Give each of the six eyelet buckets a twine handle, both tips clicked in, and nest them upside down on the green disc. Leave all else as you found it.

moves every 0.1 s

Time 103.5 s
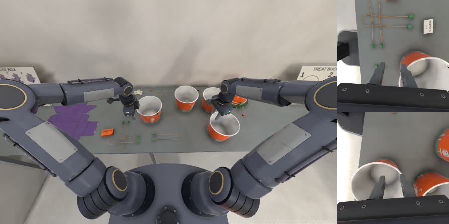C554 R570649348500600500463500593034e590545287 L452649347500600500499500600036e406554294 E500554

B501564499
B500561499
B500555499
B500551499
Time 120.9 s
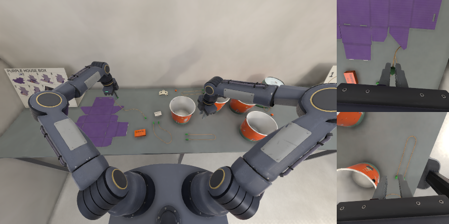C554 R552649349501600499537499407025e601559296 L412654388500600500499500600010e399581312 E500554

R496500499500480501500
R497500499501480500500
R497499499501480500500e504508504
R497499499500479500500
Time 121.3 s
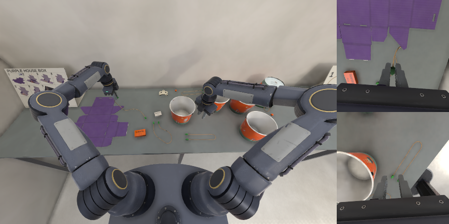C554 R550649349500600500562500422025e602561297 L412654388500600500499500600010e399581312 E500554

R497500499500480500500
R497499499500480500500
R497499498500480500500
R497499499500480500500
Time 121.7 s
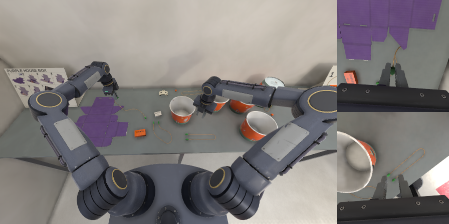C554 R549649349500600500582500443025e603564299 L412654388500600500499500600010e399581312 E500554

R496500499500480500500
R496500499500480500500
R497499499500480500500
R497499499500480500500e504509505
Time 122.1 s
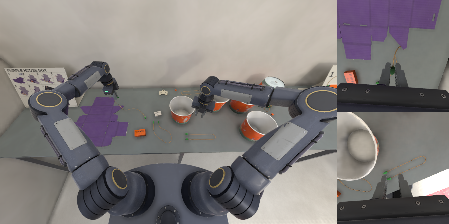C554 R547649349500600500595500469025e604565300 L412654388500600500499500600010e399581312 E500554

R497500499500480500500
R497500499500480500500
R497500499500482500500
R498499499500488500500
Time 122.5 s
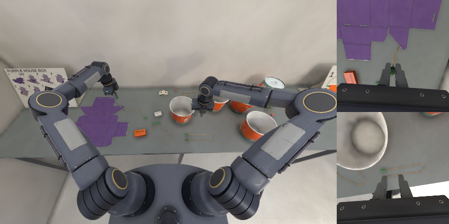C554 R546649349501600500600499493025e605568302 L412654388500600500499500600010e399581312 E500554

hold
hold
hold
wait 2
L501498499
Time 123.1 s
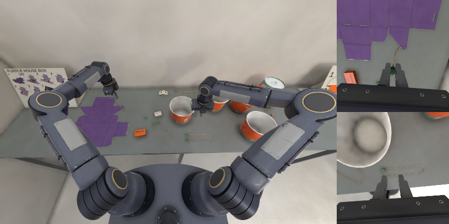C554 R546649349501600500600499500025e605569302 L412654388500600500499500600010e399581312 E500554

hold
hold
hold
R478500504501497500500
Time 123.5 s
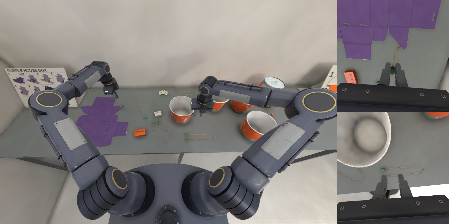C554 R545649349501600500600499500025e605569302 L412654388500600500499500600010e399581312 E500554

R456501510501494500500
R444502513500492500500e466516541
R444502513500492500500
R445502512500492501500 L501499499
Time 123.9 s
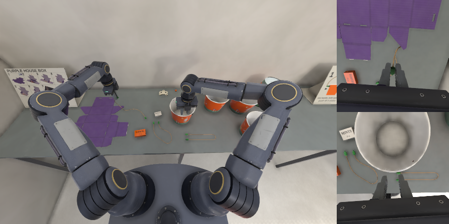C554 R523650354501600500599499511025e592574316 L412654388500600500499500600010e400581312 E500554

R446501512500492500500
R445502512500492500500
R446502512501493500500e453516524
R445504512501493501500
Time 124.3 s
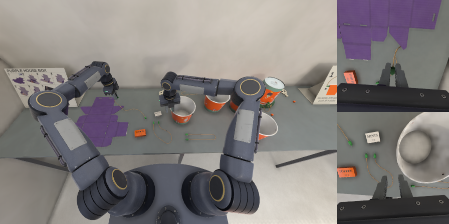C554 R503651359501600500598499521025e573579327 L412654388500600500499500600010e400581312 E500554

R448506512501492501500
R452514511501492501500
R457522510500492500500
R460532509500492500500
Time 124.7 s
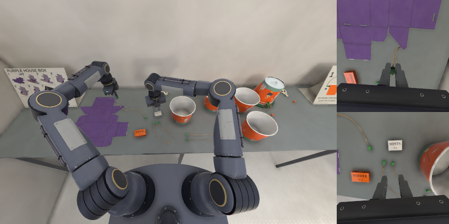C554 R481658364501600499594499533025e554586333 L412654388500600500499500600010e400581312 E500554

R463539509501492501500e461533508
R466543508501493501500e464535505
R468543508501493501500e463535502
R467544508501492500500
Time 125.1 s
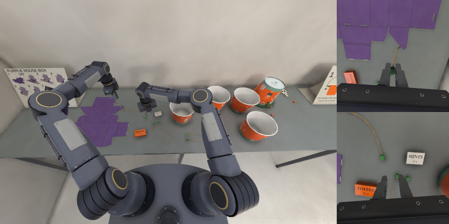C554 R466676368501600500590500543025e538599335 L412654388500600500499500600010e400581312 E500554

R469541507501493501500
R481526504501495501500
R494509502
hold
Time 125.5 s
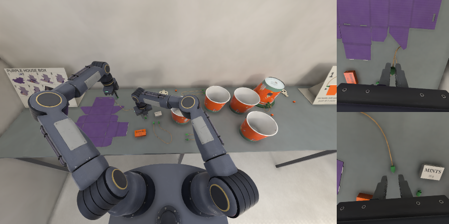C554 R459685370500600500588500548025e527608333 L412654388500600500499500600010e400581312 E500554

hold
hold
hold
R497510506500497500500
R494519512500494500500
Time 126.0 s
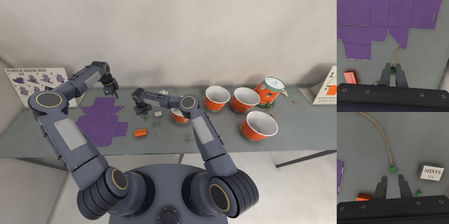C554 R459686371500600500587500549025e526609333 L412654388500600500499500600010e400581312 E500554

R494523511
R497518507
R499510502
hold
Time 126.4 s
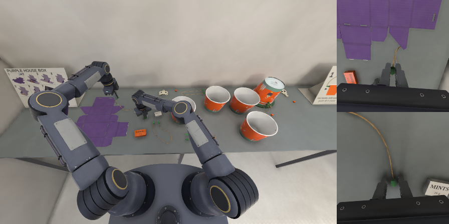C554 R457694374500600500585500553025e520616331 L412654388500600500499500600010e400581312 E500554

hold
R501500499500500500475
hold
hold
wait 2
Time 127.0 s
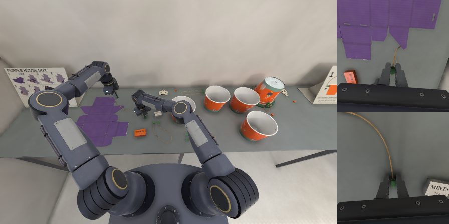C554 R457694374500600500585500553011e519616331 L412654388500600500499500600010e400581312 E500554

hold
hold
hold
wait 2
R504481498500501500500 L508499499500502501500
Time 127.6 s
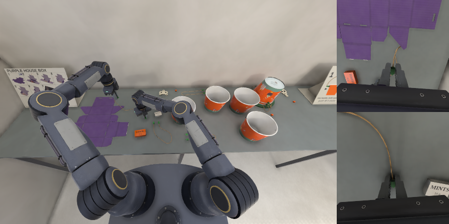C554 R457694374500600500585500553010e519616331 L412654388500600500500500600010e400581312 E500554

R507464496500504500500 L516499499500504501500
R511465494500510500500e519478506 L520499499500505500500
R514480491500516500500e521486506 L520499498500505500500
R516490491500520500500e521491506 L519500499500505500500
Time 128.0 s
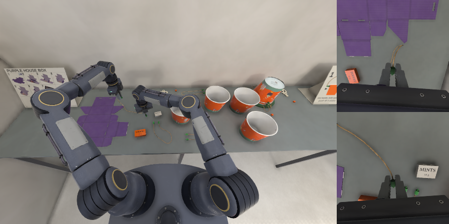C554 R461682372500600501593500538010e527607333 L420654388500600500507500600010e402580313 E500554

R518491491500521500500 L519500499501505500500
R519492490500521500500 L519500499500505500500
R519492489500520500500 L520499499500505500500
R519492489499520500500 L520500499500505500500
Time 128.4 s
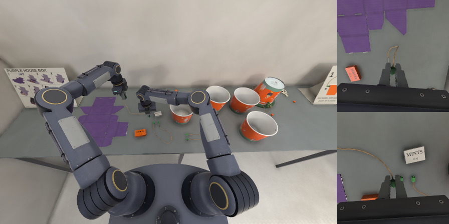C554 R468679368500600501600500509010e536602335 L427654388500600500514500599010e404580314 E500554

R519492490499520500500 L519500499500505500500
R519492489500521500500 L519500499500505500500
R520492489500521500500 L520500499500505500500
R519492490500521500500e520491500 L520500498500505500500
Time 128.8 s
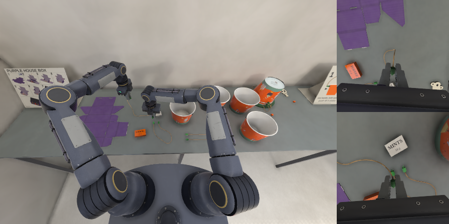C554 R476676364500600500598500480010e545596335 L435655388500600500521500598010e407580316 E500554

R519492490500520500500 L520500499500505500500
R519492490500520500500 L519500499500505500500e505506506
R519492490500520500500 L519500499500505500500e505506505
R519492489499521500500 L519499499501505500500
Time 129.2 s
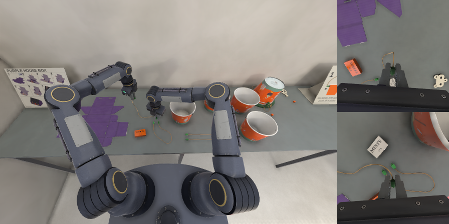C554 R483673361500600501588500453010e553591335 L442655388500600500528500596010e409581318 E500554

R519492489499521500500 L520499499501505500500
R519492490500521500500 L519500499500505500500
R518492490500520500500 L519500499500505500500
R519492489500520500500 L519500499500505500500
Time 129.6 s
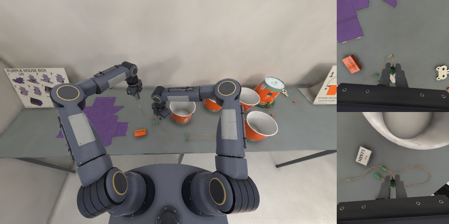C554 R491670357500600500570500429010e559585333 L450655388500600500535500594010e412581320 E500554

R518492489500520500500 L519500499500505500500
R519492490500520500500e516490494 L519500499500505500500
R518493490499520500500e516491494 L518499499500505500500
R519492490499521500500e516490493 L519499499500505500500
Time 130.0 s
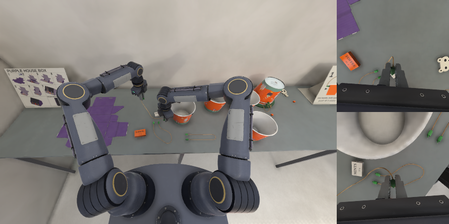C554 R498668353500600500547500412010e566580330 L457656388500600500541500591010e416581323 E500554

R519492489500521500500 L519500499500505500500
R519492490500520500500 L519500499500505500500
R518492490500520500500 L518500499500505500500
R518492490500520500500 L519500499501505500500
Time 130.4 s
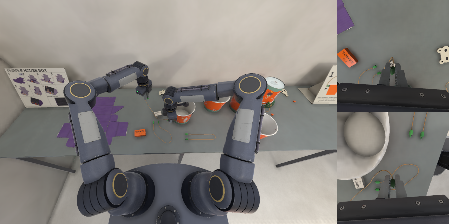C554 R505664349500600500520500402010e572574325 L465656388500600500548500588010e420582325 E500554

R518493490500520499500 L519500499501505500500
R518493489499520500500 L519500499500505500500
R518492489499520500500 L518500499500505499500
R519492490500521500500e514489487 L519500499500505499500
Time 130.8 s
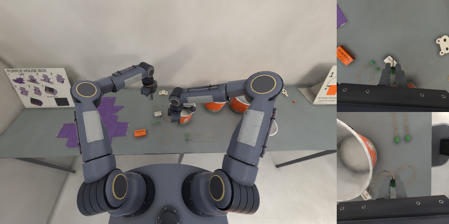C554 R513662345500600500491500400010e577568320 L472656389500600500554500584010e424583327 E500554

R518492490500520500500 L519500499500505500500
R518492490500520500500 L519500499500505500500
R518492490500521500500 L519500499500505500500e512507506
R518492490500520500500 L518500499500505500500
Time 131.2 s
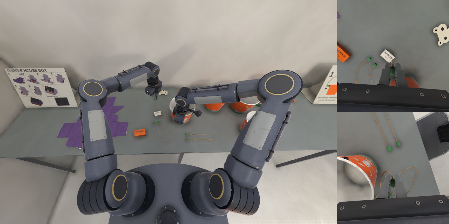C554 R520658341500600500462500407010e582562314 L480656389500600500560500580010e429584329 E500554

R519492489500520500500 L518500499500505500500
R518493490500520500500 L518499499501505500500
R518493491499520500500 L518500499501505500500
R519495495499518499500 L518500499500505500500
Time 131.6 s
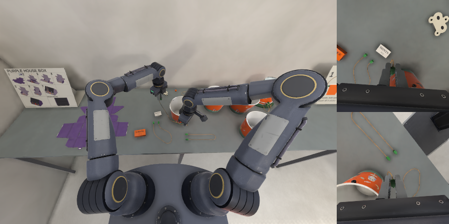C554 R527656338500600499438499422010e586556306 L487657389500600500565500576010e434585331 E500554

R522498502500515499500 L518500499500505500500
R527503514500509500500e513504495 L519500499500505500500
R528506522e515511501 L517500499500504500500
R520505518 L511500499500503500500
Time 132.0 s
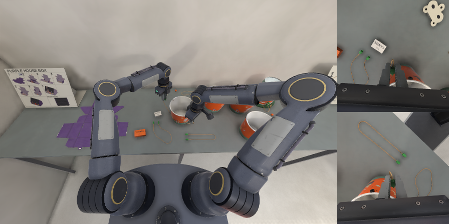C554 R538657344499600499429499429010e590557303 L494657389500600500570500571010e440587332 E500554

R507502507
R500499500501500499500
R499499498 L499499499
hold
